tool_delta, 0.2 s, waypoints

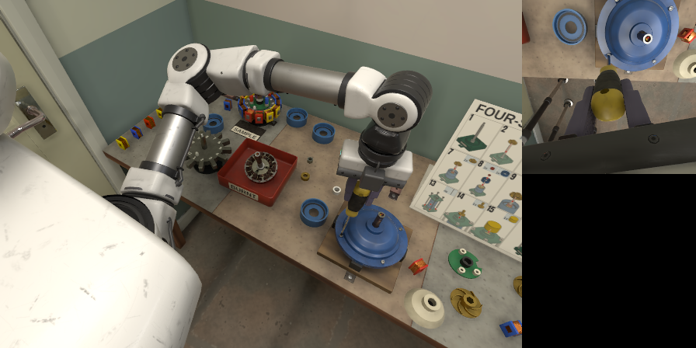R 188 472 329, 0 100 0, 96 0 -29, 30. Base. Camera 1499, 0 77 63, 100 1 0

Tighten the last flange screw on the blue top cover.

R502498504501499561490 B500500500
